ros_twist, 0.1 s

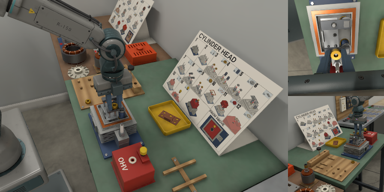R 438 -129 943, 1 -1 -100, 99 -17 1, 22. Base. Camera 188 -606 1454, 46 59 -66, 81 -58 5

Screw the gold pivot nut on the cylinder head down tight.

twist: {linear: {x: 0.004, y: -0.002, z: 0.000}, angular: {x: -0.03, y: 0.00, z: -1.89}}
gripper: {position: 0.007}
cmd_vel: {linear: {x: 0.000, y: 0.000}, angular: {z: 0.00}}
